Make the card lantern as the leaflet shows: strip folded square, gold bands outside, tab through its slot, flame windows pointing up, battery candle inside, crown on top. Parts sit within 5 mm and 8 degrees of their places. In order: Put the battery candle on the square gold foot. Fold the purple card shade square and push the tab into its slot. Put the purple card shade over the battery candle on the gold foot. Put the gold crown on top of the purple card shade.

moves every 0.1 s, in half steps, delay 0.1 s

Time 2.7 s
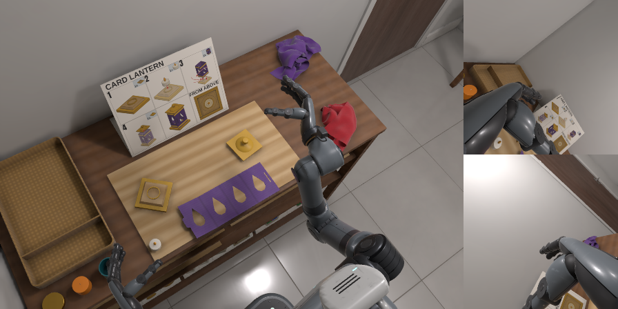C563 R550737415412502547547502588096t517487622i529606624m506607625r482607621e598822350 L457768310537503593590475465096t517513622i529394624m506393625r482393621e495803185

hold
Rm500498500
Rm500481499r501490501
Rm500456486r504458495
Ri500499500m500445464r505437468
Rm500459458r504449449
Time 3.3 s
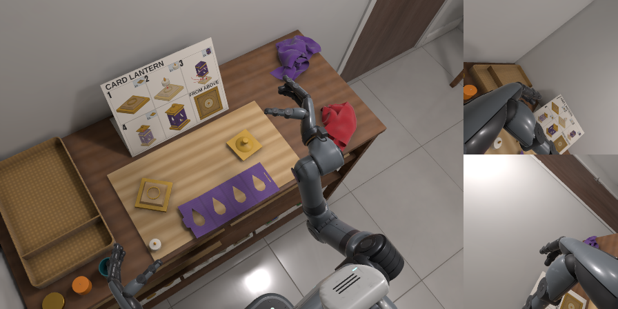C563 R550737415412502547547502588080t517487622i529605624m506562609r486563613e598822350 L457768310537503593590475465096t517513622i529394624m506393625r482393621e495803185

Rm500482469r501478455
Rr500497477
Rm500499494r500500492
Ri500499501m500500496
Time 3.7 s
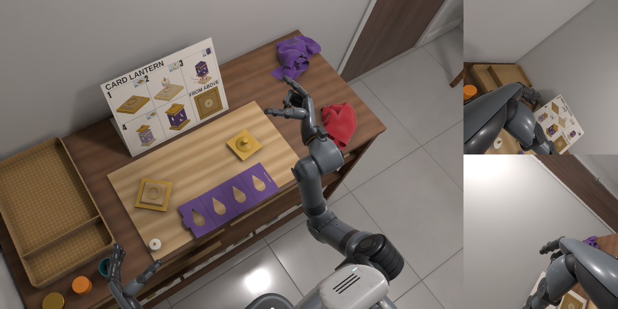C563 R550737415412502547547502588071t517487622i529605624m506544578r487540568e598822350 L457768310537503593590475465096t517513622i529394624m506393625r482393621e495803185

R496504495501498498500t500506502i499489502
R488510489500496496500t500511502i498484502
R473522478500490493500t500512501i499487500
R458536464498484487500t500512500i499491499
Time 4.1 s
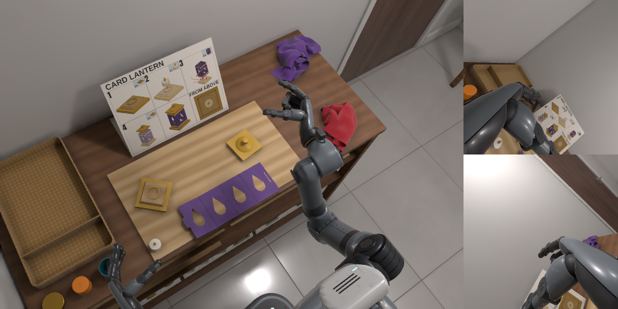C563 R547740413410504544544501590054t517497624i527590625m506544575r487540567e598823348 L457768310537503593590475465096t517513622i529394624m506393625r482393621e495803185

R446546453499478481500t500510500i500497500
R439552449500476479500t500505500i500495500e523516481
R436556447500474479500t500505500e523514483
R435558444499474478500t500504500e519512483
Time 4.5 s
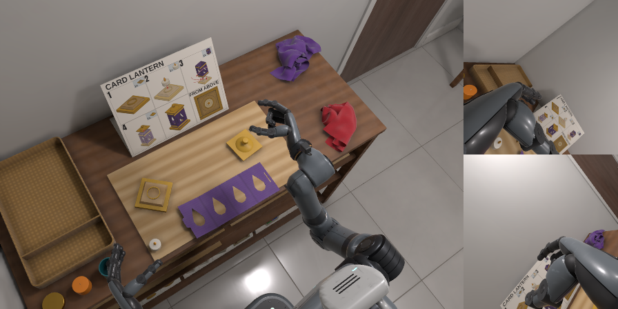C563 R534751401406517529528496596041t517506624i527584625m506544575r487540567e602827344 L457768310537503593590475465096t517513622i529394624m506393625r482393621e495803185

R435558444499474478500t500501500e513510485
R436558447499474478500t500508500i499490500m500500498r500500498e512508486
R436562447498474480500t499500500i500499500m500500499r500500499e512506491
R436562447499474481500t500504500i500496500
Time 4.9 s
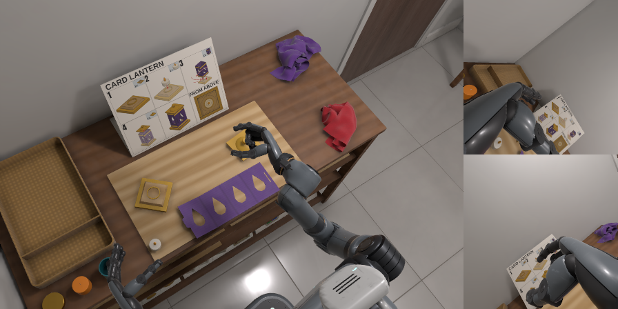C563 R520764389406532511509494599033t517512624i526578625m506544574r487540566e605829341 L457768310537503593590475465096t517513622i529394624m506393625r482393621e495802185

R438564448500476479500t500498500i501505500m500500501r500500501
R439564449500476479500
R438566451498476480500
R438566451499476481500
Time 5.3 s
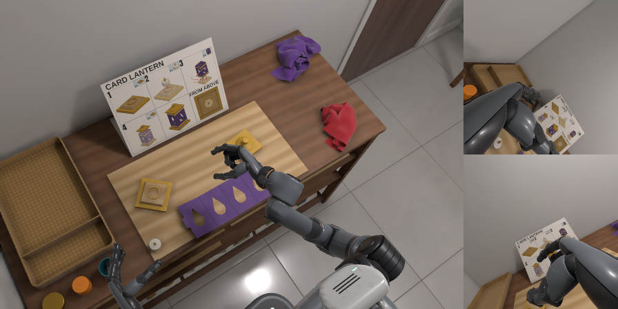C563 R506779377411546494490494599037t517510624i527582625m506544575r487540567e605830339 L457768310537503593590475465096t517513622i529394624m506393625r482393621e495803185

R438566451499476481500e497498505
R438568451499476481500e493496508
R440570452499478481500e488496505
R443570451499478481500e484496504
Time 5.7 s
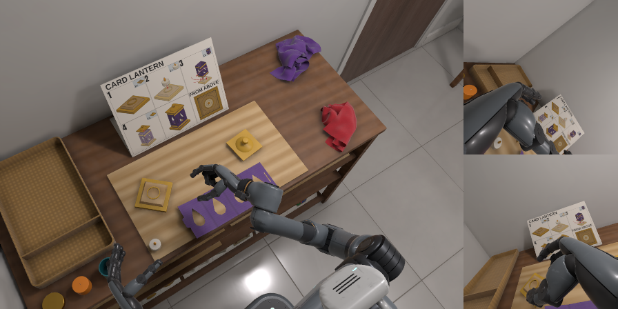C563 R493794366421558480473497596037t517510624i527583625m506544575r487540567e604829340 L457768310537503593590475465096t517513622i529394624m506393625r482393621e495803185

R440570452498478483500e481494505
R442572453498478483500
R442572453499478481500
R442572453499478481500e470488513
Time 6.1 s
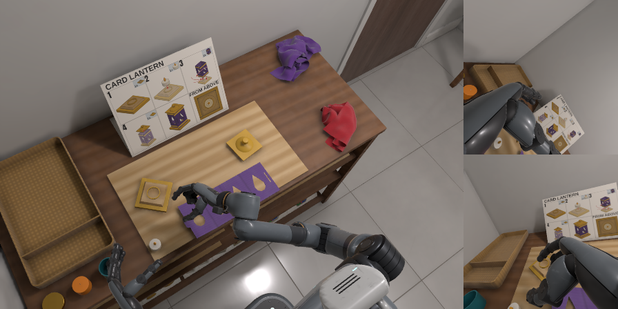C563 R481810355434568467457503590037t517510624i527583625m506544575r487540567e598827341 L457768310537503593590475465096t517513622i529394624m506393625r482393621e495802185

R444568457500480484500e471482523
R450562462499482486500e473478526
R464550470500486488500e476482518
R475532479500490493500
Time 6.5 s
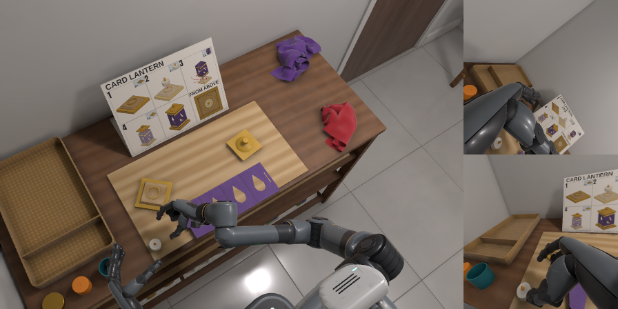C563 R471824346447574459446508584037t517510624i527583625m506544575r487540567e592824345 L457768310537503593590475465096t517513622i529394624m506393625r482393621e495802185

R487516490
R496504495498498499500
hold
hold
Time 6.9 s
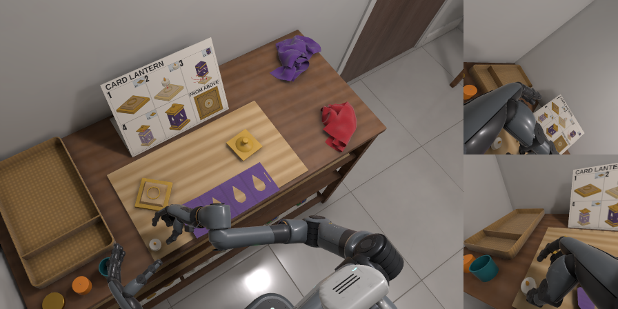C563 R469826345450575457444510582037t517510624i527583625m506544575r487540567e591823345 L457768310537503593590475465096t517513622i529394624m506393625r482393621e495803185

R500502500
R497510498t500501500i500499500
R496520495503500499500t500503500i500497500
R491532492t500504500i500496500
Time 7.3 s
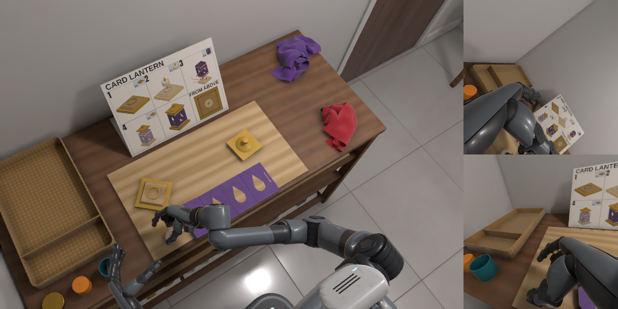C563 R468828344450575458444509582036t517511624i527582625m506544575r487540567e591823345 L457768310537503593590475465096t517513622i529394624m506393625r482393621e495803185

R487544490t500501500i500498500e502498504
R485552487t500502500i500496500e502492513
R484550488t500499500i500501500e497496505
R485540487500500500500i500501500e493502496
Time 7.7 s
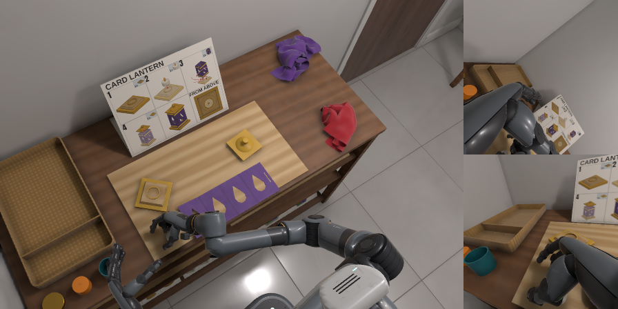C563 R465838342450576458444509582032t517513624i526578625m506544575r487540567e591823346 L457768310537503593590475465096t517513622i529394624m506393625r482393621e495802185

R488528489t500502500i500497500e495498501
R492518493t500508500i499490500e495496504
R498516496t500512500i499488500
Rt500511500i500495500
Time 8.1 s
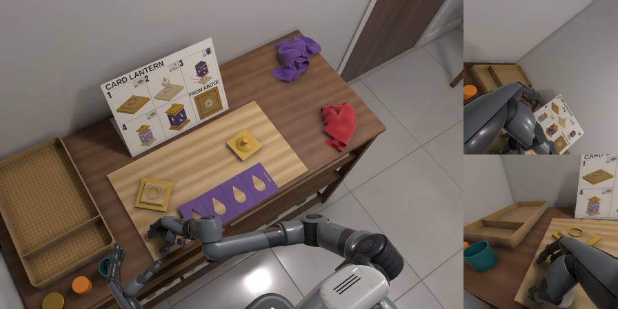C563 R463841340450576458444508582022t517519624i526571625m506544575r487540565e590822346 L458768310537503593590475465096t517513622i529394624m506393625r482393621e495803185

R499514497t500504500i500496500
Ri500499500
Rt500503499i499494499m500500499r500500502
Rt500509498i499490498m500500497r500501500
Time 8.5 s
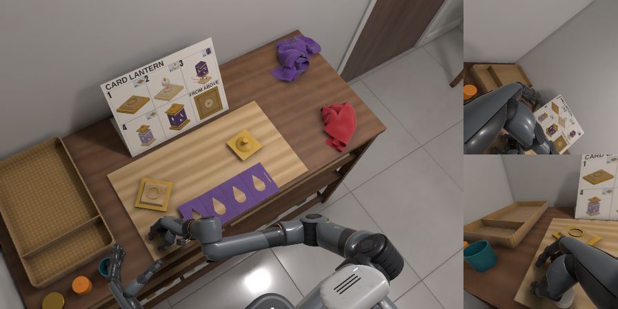C563 R463841340450576459444508582015t517524624i525567625m506544575r487540564e589822346 L458768310537503593590475465096t517513622i529394624m506393625r482393621e495803185

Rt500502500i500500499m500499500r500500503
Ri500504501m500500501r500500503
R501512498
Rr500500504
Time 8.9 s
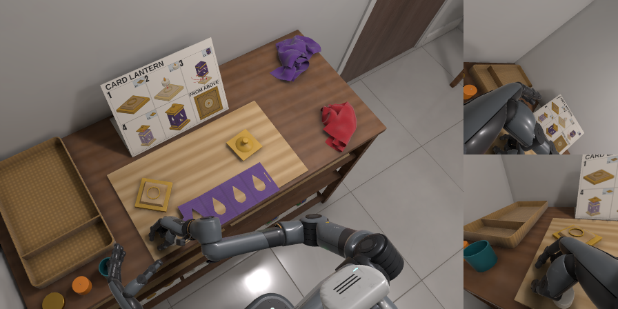C563 R463841340450576459444508582013t517526624i525567625m506544575r487540564e589822346 L458768310537503593590475465096t517513622i529394624m506393625r482393621e495803185

Rr500500504
Rr500500505
hold
Rr500501505
R498510499t500494500i501505500r500501505
R500502500t500488500i501511500r500501505
R502490501497498501500t500484500i501515500r500501505
R505474503
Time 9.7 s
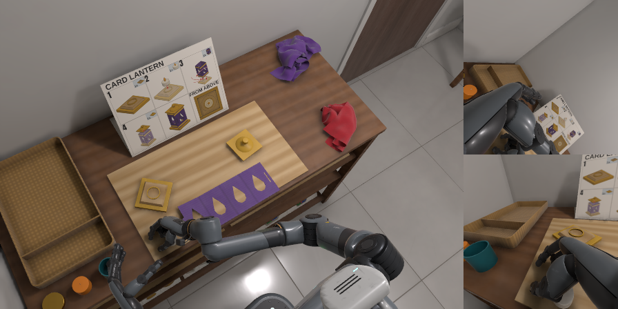C563 R463841340451577458444509582025t517519624i526575625m506544575r487540568e589822346 L458768310537503593590475465096t517513622i529394624m506393625r482393621e495803185

R517456510499494502500r500501500
R531448518500488500500r500500497
R543456525500482500500
R551470532500478500500r500499498e548480546
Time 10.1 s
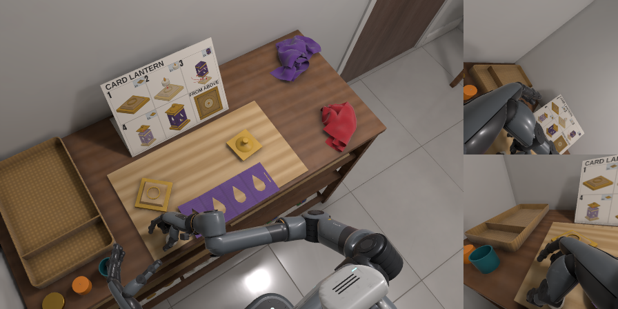C563 R468832342453576455439509579038t517509624i527583625m506544575r487541569e593820352 L457768309537503593590475465096t517513622i529394624m506393625r482393621e495803185

R549490531500478500500
R541504526500480500500r500500499
R528514516498486499500
R516518509499492497500
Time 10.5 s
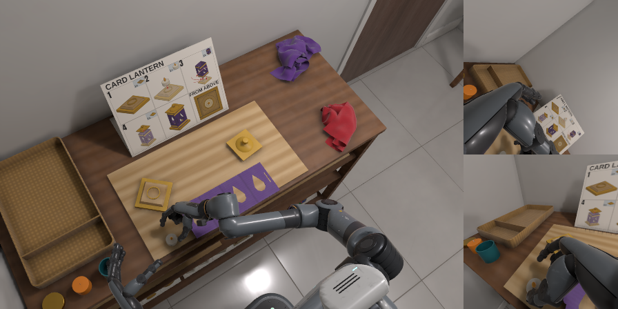C563 R478831348460576449428508569038t517509624i527583625m506544575r487540567e603817358 L458768310537503593590475465096t517513622i529394624m506393625r482393621e495803185

R507514504
hold
hold
hold
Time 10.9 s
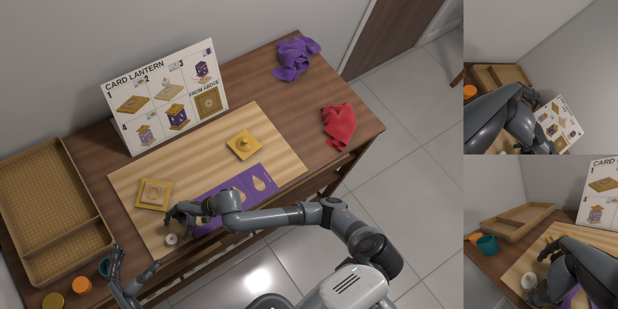C563 R479833349462577448426509567038t517509624i527583625m506544575r487541567e604817358 L457768310537503593590475465096t517513622i529394624m506393625r482393621e495803185

R498506496t500503500i500497500
R495516493t500502500
R491528488t500507499i499493499m500500498r500500498
R490534485t500499500i500499500m500499500r500499500
R488534484t500504500i499496500m500499500r500500499
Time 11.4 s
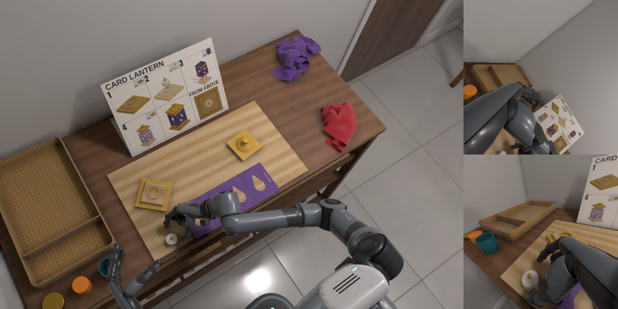C563 R478837347463577448426509567031t517513623i526578625m506544574r487541566e603819356 L457768310537503593590475465096t517513622i529394624m506393625r482393621e495803185

R492530486t500501500m500500501r500500501
R493520489501500503500t500508500i499492500
R496514495t500511500i499495500
R498506499500500500500t500510500i499494500
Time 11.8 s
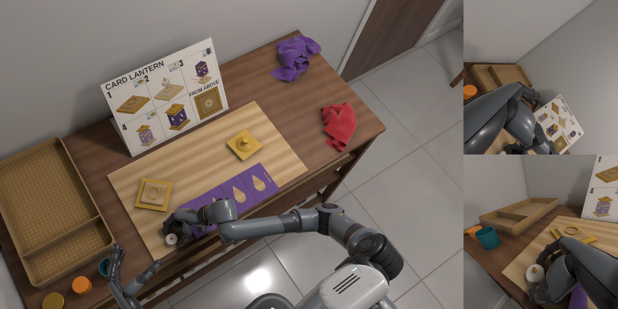C563 R476843344462577448426509567025t517517624i526573625m506544575r487540566e602820354 L457768310537503593590475465096t517513622i529394624m506393625r482393621e495803185

Rt500503500i499495500
R500500500i500495499
Rt500505499i499491498m500500497r500500498
Ri499493498r500500497
